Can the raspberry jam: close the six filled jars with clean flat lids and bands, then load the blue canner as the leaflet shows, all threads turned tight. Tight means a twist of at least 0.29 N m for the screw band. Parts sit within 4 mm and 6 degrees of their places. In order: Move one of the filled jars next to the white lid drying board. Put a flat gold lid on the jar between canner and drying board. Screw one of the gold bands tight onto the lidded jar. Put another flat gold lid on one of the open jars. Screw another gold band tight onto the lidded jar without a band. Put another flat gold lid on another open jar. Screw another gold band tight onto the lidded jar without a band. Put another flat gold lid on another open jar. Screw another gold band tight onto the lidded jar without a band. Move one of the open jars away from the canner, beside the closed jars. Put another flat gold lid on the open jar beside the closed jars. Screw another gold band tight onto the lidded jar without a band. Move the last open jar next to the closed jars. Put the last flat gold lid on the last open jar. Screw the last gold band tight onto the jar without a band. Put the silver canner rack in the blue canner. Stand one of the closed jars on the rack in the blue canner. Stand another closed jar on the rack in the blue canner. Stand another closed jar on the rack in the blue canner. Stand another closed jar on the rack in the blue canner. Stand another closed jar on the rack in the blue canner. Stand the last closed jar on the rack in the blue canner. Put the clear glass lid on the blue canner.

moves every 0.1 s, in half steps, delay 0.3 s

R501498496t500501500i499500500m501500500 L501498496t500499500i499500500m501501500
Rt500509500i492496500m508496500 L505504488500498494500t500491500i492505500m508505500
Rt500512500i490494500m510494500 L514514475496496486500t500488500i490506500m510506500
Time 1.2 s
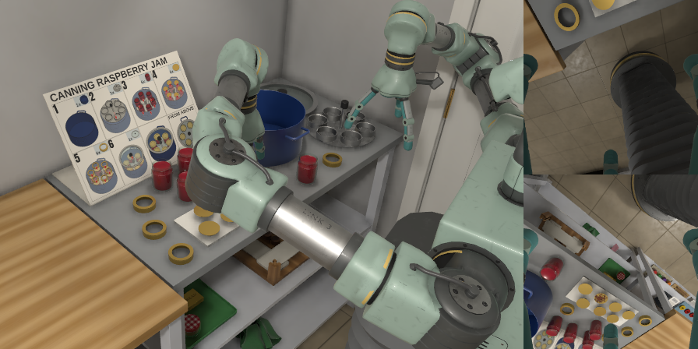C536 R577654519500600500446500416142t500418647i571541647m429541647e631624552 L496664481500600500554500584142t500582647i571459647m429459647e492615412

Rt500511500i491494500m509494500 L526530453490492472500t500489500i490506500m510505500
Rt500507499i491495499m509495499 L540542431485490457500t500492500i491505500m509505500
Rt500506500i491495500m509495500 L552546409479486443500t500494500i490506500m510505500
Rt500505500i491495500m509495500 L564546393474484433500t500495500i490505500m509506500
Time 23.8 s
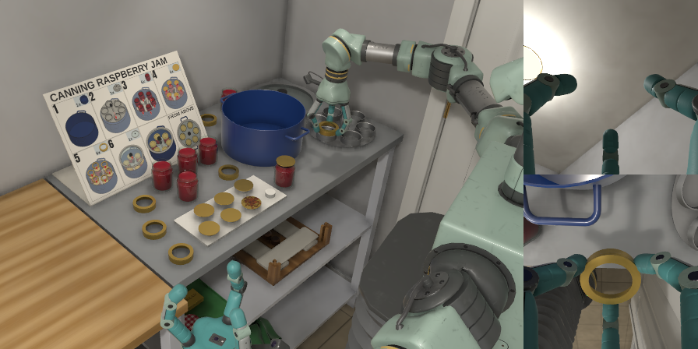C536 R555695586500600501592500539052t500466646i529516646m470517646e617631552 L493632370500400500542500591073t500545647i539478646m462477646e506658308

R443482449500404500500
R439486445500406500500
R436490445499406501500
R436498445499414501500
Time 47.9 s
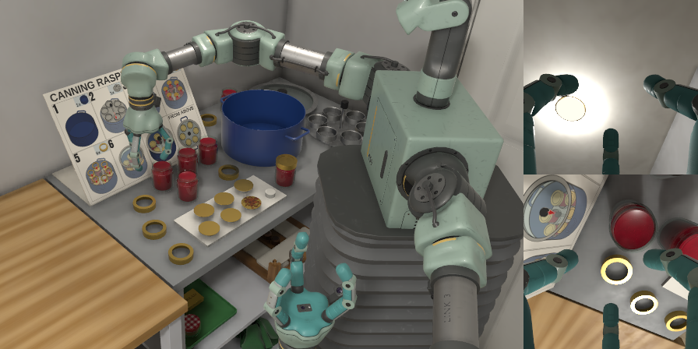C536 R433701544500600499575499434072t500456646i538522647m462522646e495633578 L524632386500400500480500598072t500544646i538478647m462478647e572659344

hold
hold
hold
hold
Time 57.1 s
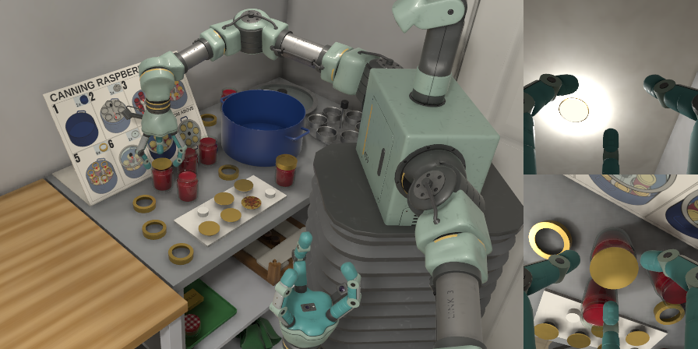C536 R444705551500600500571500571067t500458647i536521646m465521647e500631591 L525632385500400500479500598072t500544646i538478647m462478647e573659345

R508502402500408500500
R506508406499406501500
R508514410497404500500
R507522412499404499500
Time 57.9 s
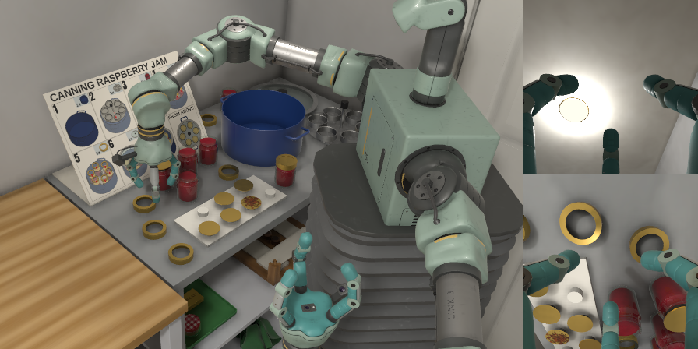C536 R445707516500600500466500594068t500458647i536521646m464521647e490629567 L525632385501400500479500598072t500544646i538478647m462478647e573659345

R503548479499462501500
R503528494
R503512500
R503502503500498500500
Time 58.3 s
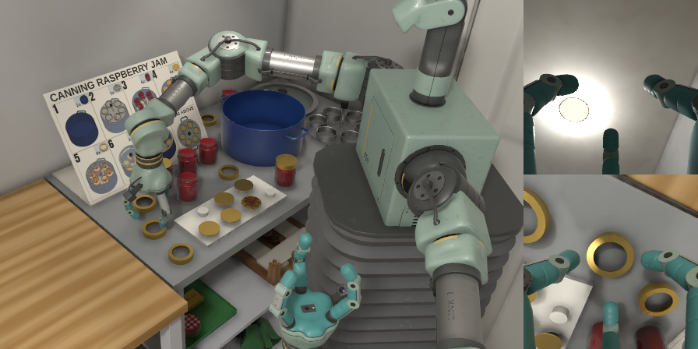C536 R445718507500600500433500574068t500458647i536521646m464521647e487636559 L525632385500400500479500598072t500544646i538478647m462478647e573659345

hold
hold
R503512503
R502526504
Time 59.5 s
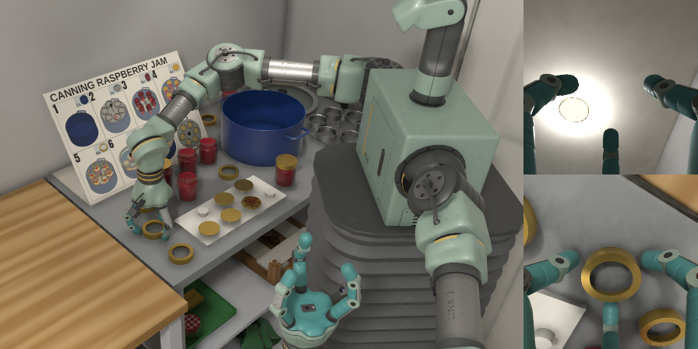C536 R445726507500600500430500572066t500459646i535520646m465520646e487641558 L525632385500400500479500598072t500544646i538478647m462478647e573659345

Rt500505500i496498500m504498500
Rt500505500i496498500m504498500
Rt500502500i499499500m501499500
R503496503t500508498i491494497m510494497
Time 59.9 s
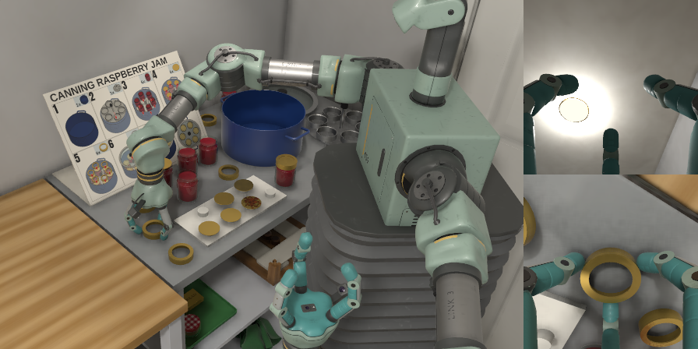C536 R445726507500600500430500572055t500465647i531518647m470518647e487641558 L525632385500400500479500598072t500544646i538478647m462478647e573659345

R503484503t500514495i482489493m518489493
R502466507t500519493i477486490m523487490
R501442523500494500500
R500426545500488500500i478487491
R500412575499478499500t500517494m521487491
R498406598499470499500
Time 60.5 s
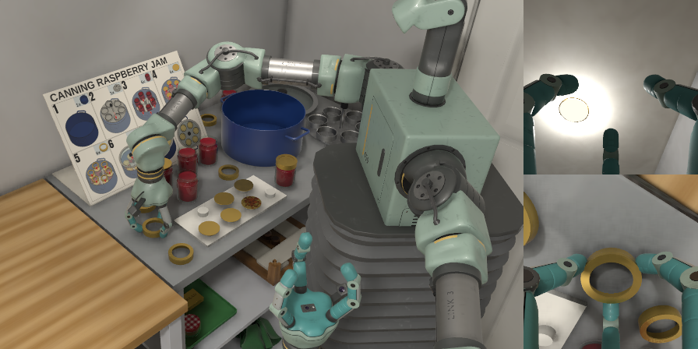C536 R445724507500600500430500572052t500466646i530518646m472517646e487640558 L525632385500400500479500598072t500544646i538478647m462478647e573659345

R498406616500464500500
R498410622500462500500
R497418626500462500500
R497428623500466500500
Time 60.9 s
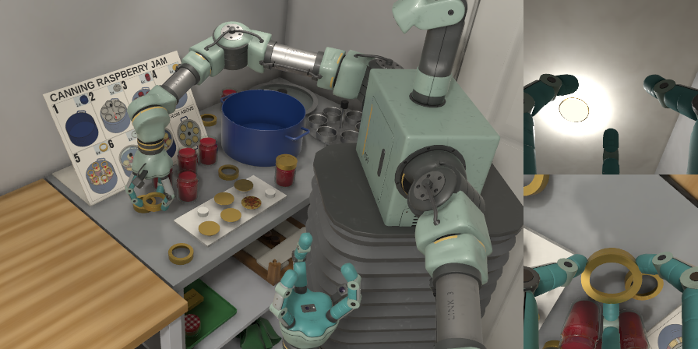C536 R445708521500600500420500560052t500466646i530518646m472517646e492627573 L525632385500400500479500598072t500544646i538478647m462478647e573659345

R499446606501474499500
R499466582501482499500
R500486554
R500498533500494500500
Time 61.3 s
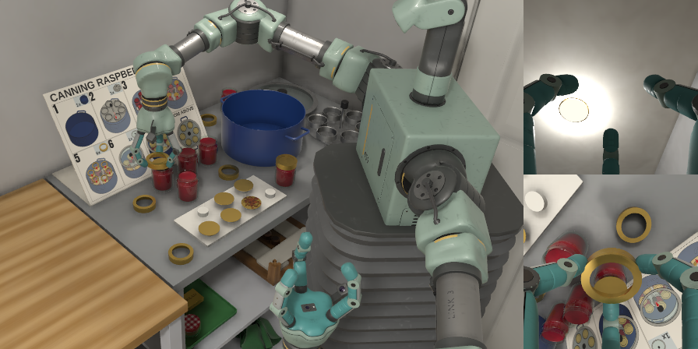C536 R444695540500600500410500543052t500466646i530518646m472517646e498620584 L525632385500400500479500598072t500544646i538478647m462478647e573659345

R502504515
R502502507
hold
hold
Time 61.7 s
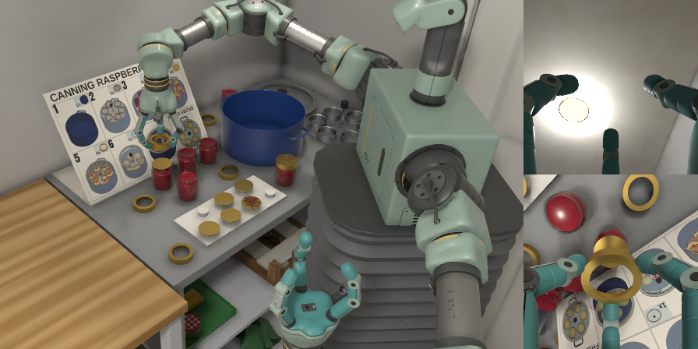C536 R444691552500600500406500535052t500466646i530518646m472517646e502618590 L525632385500400500479500598072t500544646i538478647m462478647e573659345

R501510501
R501524501
R503548503
R501562501
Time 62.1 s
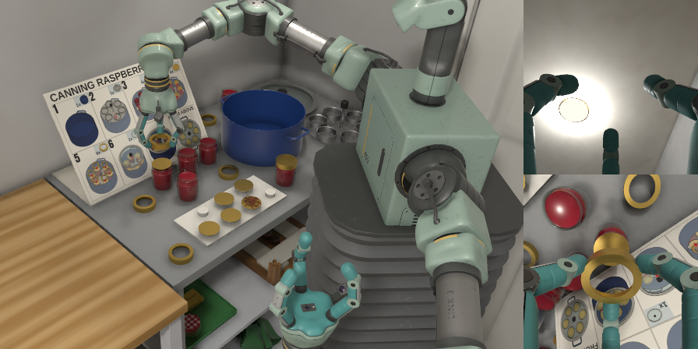C536 R444692553500600500406500535052t500466646i530518646m472517646e502618590 L525632385500400500479500598072t500544646i538478647m462478647e573659345

R504564501
R503550500
R503534500
R503522500
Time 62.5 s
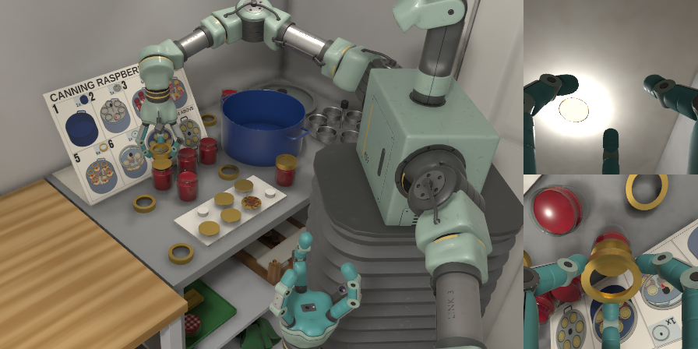C536 R444701553500600500406500535052t500466646i530518646m472517646e501623590 L525632385500400500479500598072t500544646i538478647m462478647e573659345

R501514501
R501508501
Ri479486491m522488491
hold
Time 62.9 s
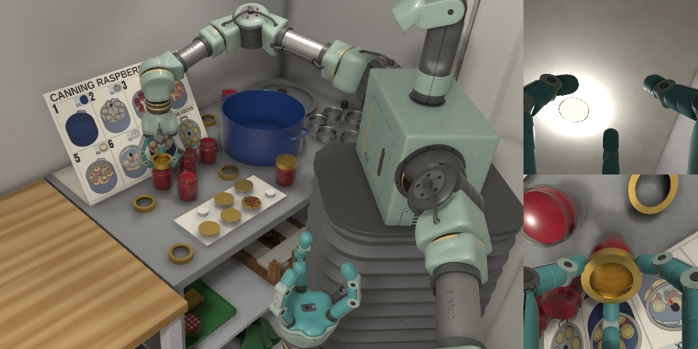C536 R444708553500600500406500535052t500466646i530518646m472517646e500627590 L525632385500400500479500598072t500544646i538478647m462478647e573659345

hold
R503500503500512500500
R503502503500534500500
R503506503500562500500
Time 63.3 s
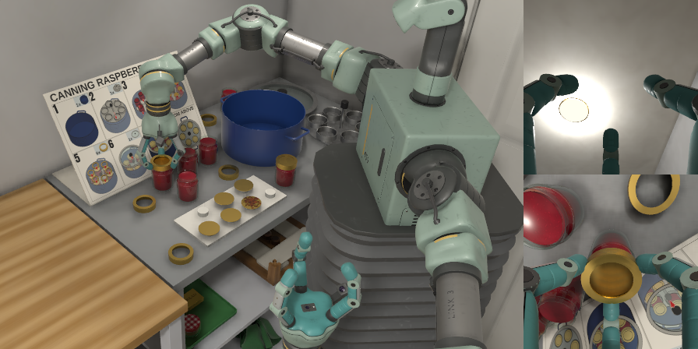C536 R444709553500600500406500535052t500466646i530518646m472517646e500628590 L525632385500400500479500598072t500544646i538478647m462478647e573659345

R503506500500584500500
R503506500500598500500
R503506503500604500500
R503506503500606500500m520487491
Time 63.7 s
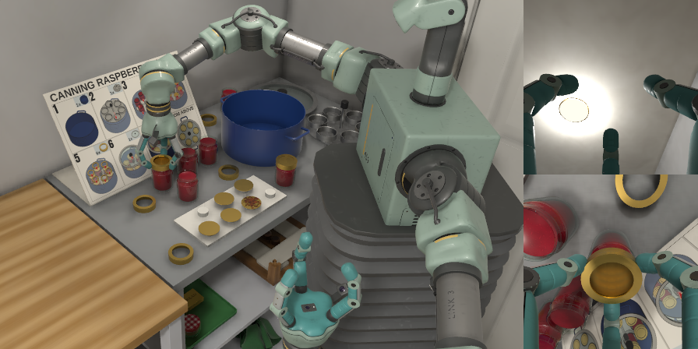C536 R444709553500600500422500562052t500466646i531517646m473517646e500629590 L525632385501400500479500598072t500544646i538478647m462478647e573659345

R503506503500606500500
R503506503500606500500i477488491
R503506503500606500500
R503506503500606500500
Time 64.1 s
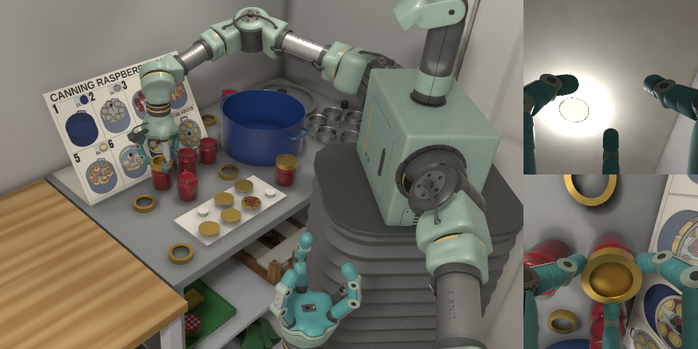C536 R444709552500600500467500595052t500466646i531517646m473517646e500630591 L525632385500400500479500598072t500544646i538478647m462478647e573659345

R503506505500608500500
R503506505500608500500
R503506505500606497500
R504504504500606497500
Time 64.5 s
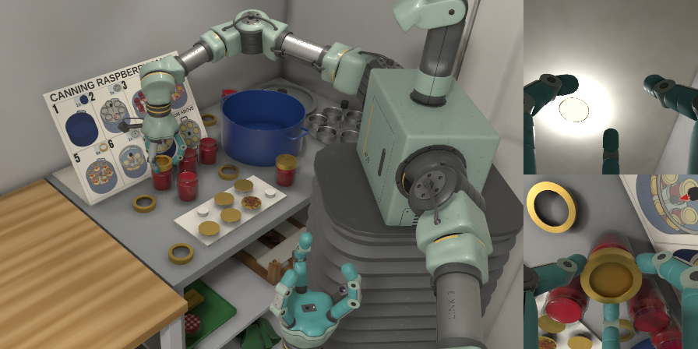C536 R444709552500600500532500595052t500466646i531517646m472517646e500632591 L525632385500400500479500598072t500544646i538478647m462478647e573659345

R504506504500606500500
R504506504500606500500
R504506504500606500500
R504506504500606497500
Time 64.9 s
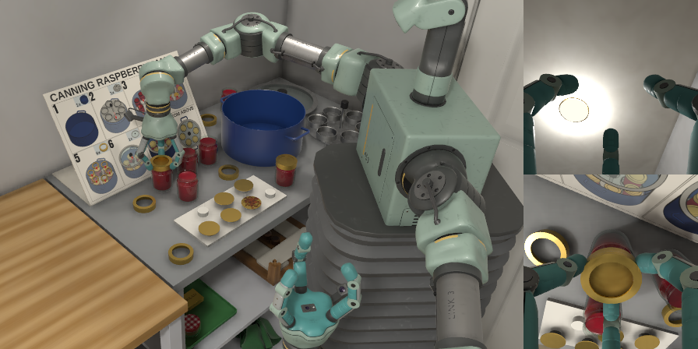C536 R443709552500600500588500548052t500466646i530517646m472517646e500634592 L525632385500400500479500598072t500544646i538478647m462478647e573659345

R504506501500608497500m519487491
R504506501501608499500
R504506501500606500500
R506504503500606500500
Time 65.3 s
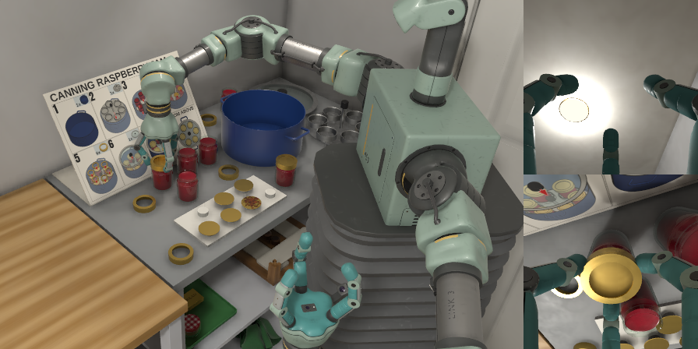C536 R443709553500600500599500485052t500466646i530517646m472516646e501636592 L525632385500400500479500598072t500544646i538478647m462478647e573659345

R504506501499606499500
R504506501499606499500
R504506501499606499500
R504506501500606500500
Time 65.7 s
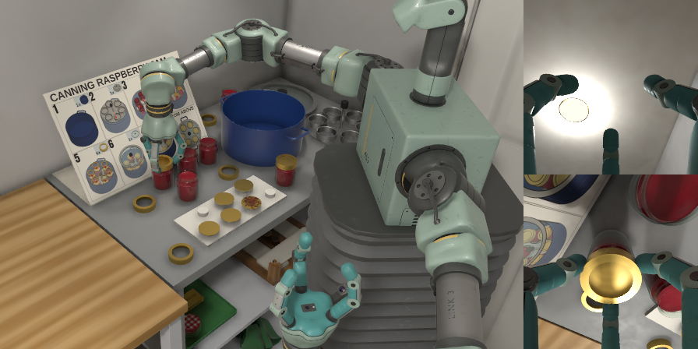C536 R443710553499600500574501433052t500466646i530517646m472516646e501638593 L525632385500400500479500598072t500544646i538478647m462478647e573659345

R504504501501606499500
R506504500500606497500
R506506500499604499500
R504506501500594500500
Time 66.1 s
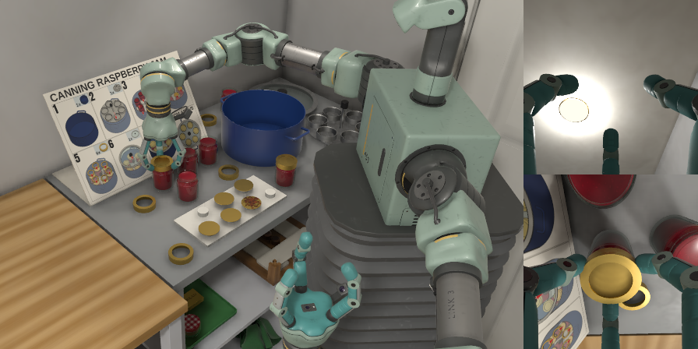C536 R443710553499600500518500402052t500466646i530517646m472516646e501640593 L525632385500400500479500598072t500544646i538478647m462478647e573659345

R504506501500580500500
R503504500500552500500
hold
hold
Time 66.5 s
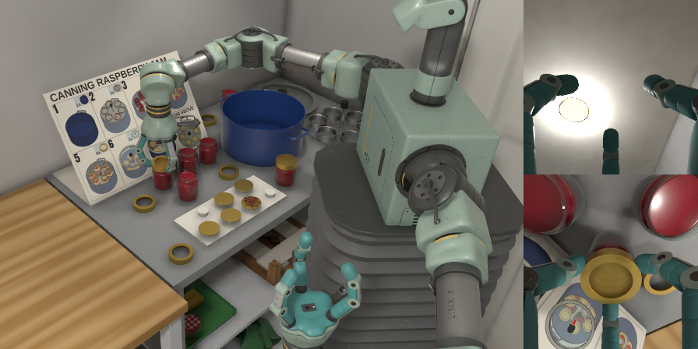C536 R444710553500600500453500412052t500466646i530517646m472516646e501643593 L525632385501400500479500598072t500544646i538478647m462478647e573659345

hold
R503484500
R503458500i479488492m520488492
R505418497500490500500i480488493m519489493
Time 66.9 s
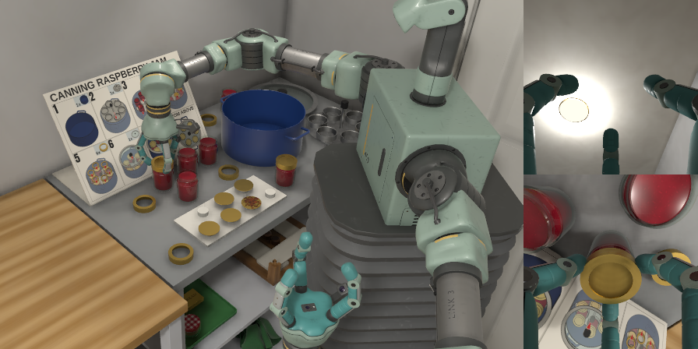C536 R444710553500600500444500417052t500466646i530517646m472516646e501644593 L525632385500400500479500598072t500544646i538478647m462478647e573659345

R509386490499476501500
R522368469499446501500t501516495
R534366450500418500500
R542376435501398499500i481488493
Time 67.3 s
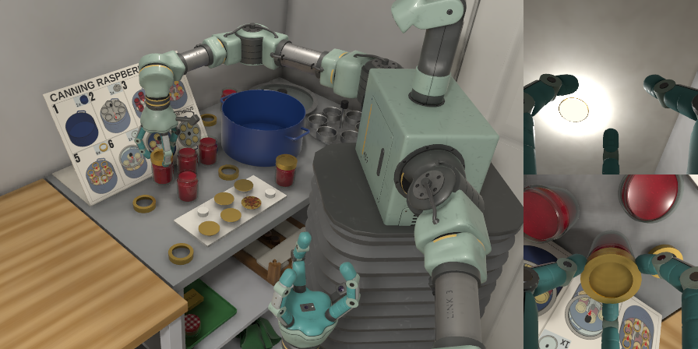C536 R444699552500600500449500414052t500466646i530518646m471516646e501637594 L525632385500400500479500598072t500544646i538478647m462478647e573659345

R545390432501392499500m519489493
R545404432500390500500
R542414435500388500500
R542420438499388499500
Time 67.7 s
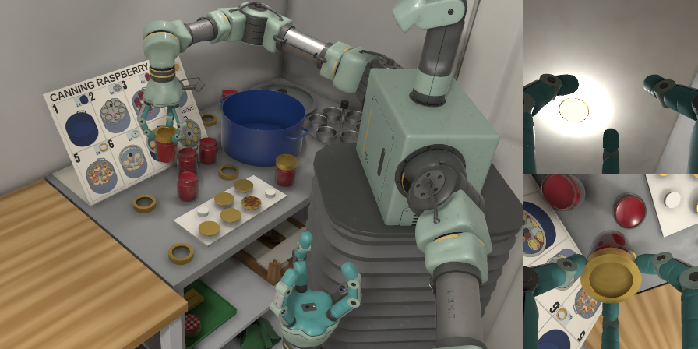C536 R449679543500600500494500400052t500466646i530518646m471516646e501626592 L525632385501400500479500598072t500544646i538478647m462478647e573659345

R541424440501388499500
R541426440500388500500
R541430440500388500500
R539432441500388500500
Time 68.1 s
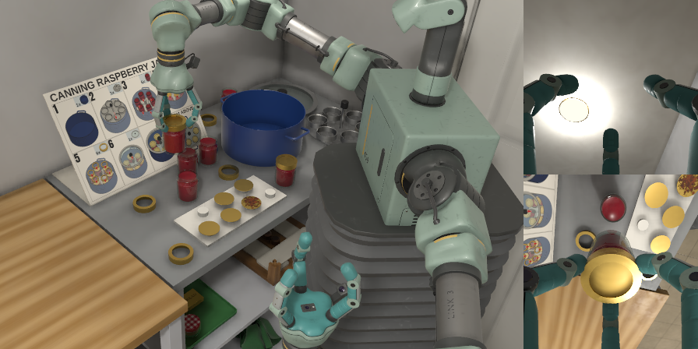C536 R457664531500600500560500420052t500466646i530518646m471516646e501614587 L525632385500400500479500598072t500544646i538478647m462478647e573659345

R538434443500388500500 L502500504
R538434443500388500500 L498508514500504500500
R539434441499388499500 L492518530500508500500
R539436441499388499500 L482522559500514500500
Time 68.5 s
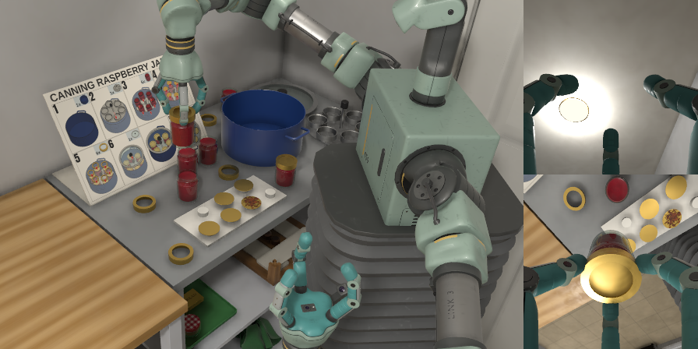C536 R463652520499600500597501478052t500466646i530518646m471516646e502603580 L525632385500400500479500598072t500544646i538478647m462478647e573659345

R539436441500390500500 L471520589500518500500
R541436440500390500500 L459510617500524500500
R542436438500388500500 L455504634500528500500e380546556
R543434437500388500500 L452498643497530500500e371538569
